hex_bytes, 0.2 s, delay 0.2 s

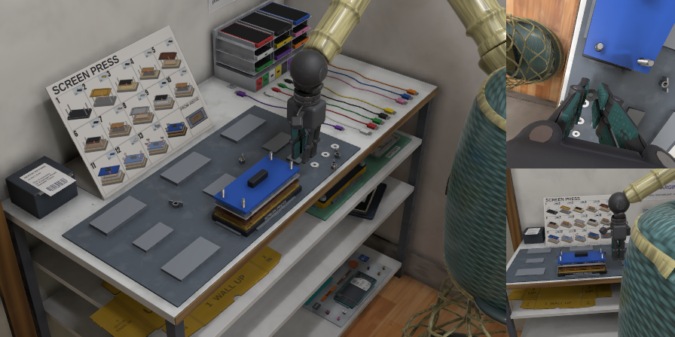R 123 1026 1467, 0 100 0, -79 0 61, 17. Base. Camera 1107, 0 59 81, 100 0 0

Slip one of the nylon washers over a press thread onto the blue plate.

A077E6703800800800FFF800800800
